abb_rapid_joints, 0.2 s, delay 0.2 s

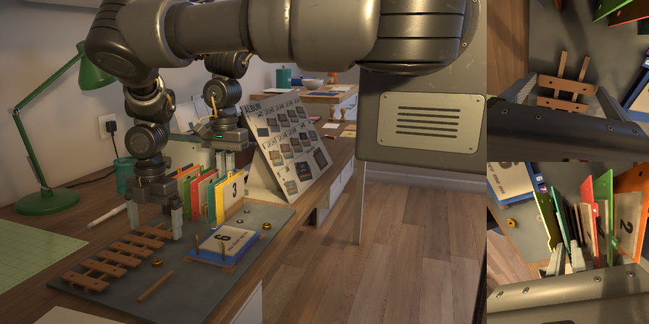R joints 105 4 -128 96 -52 11 87, 512 -80 107, 0 0 -100, 100 6 0, 13. L joints 92 5 -127 73 -55 12 74, 583 114 29, 0 0 -100, -100 -6 0, 110. Torso joints 711. Base. Camera 9 701 422, 48 -83 -29, -87 -49 -2
T_ROB_R: MoveAbsJ [105.2,4.3,-128.1,96.5,-51.7,11.4,87.2], vmax, fine, tool0;
T_ROB_R: g_MoveTo 12.7;
T_ROB_L: MoveAbsJ [91.6,5.1,-126.8,72.6,-55.1,11.6,74.3], vmax, fine, tool0;
T_ROB_L: g_MoveTo 110.0;
Set_torso [710.9];
Set_base [0.0,0.0,0.0];

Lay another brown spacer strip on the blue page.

T_ROB_R: MoveAbsJ [104.0,3.9,-128.6,95.9,-51.5,10.2,87.0], vmax, fine, tool0;
T_ROB_L: MoveAbsJ [91.5,5.1,-126.8,72.7,-55.0,11.4,74.3], vmax, fine, tool0;
